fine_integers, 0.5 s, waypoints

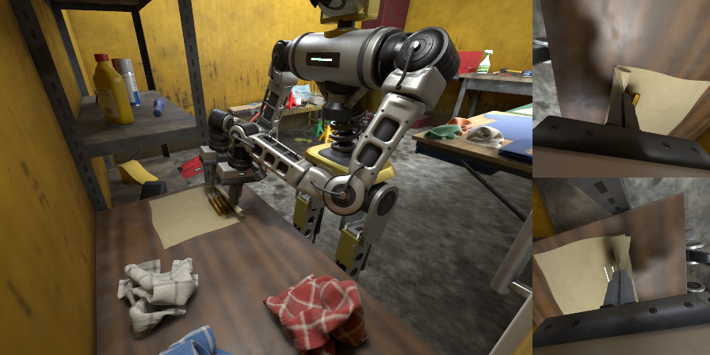R 347 -218 868, 16 -10 -98, -99 2 -16, 2. L 349 -74 866, 16 -13 -98, 99 -2 17, 2. Base. Camera 590 516 1269, -46 -76 -46, -85 52 -2
34677,-21847,86758,-21502,22173,-2850,191,34892,-7445,86574,21009,20457,403,207,0,0,0

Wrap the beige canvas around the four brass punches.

36397,-21890,85685,-21853,22470,-2264,356,36555,-7505,85449,21211,20754,-275,496,13,5,13
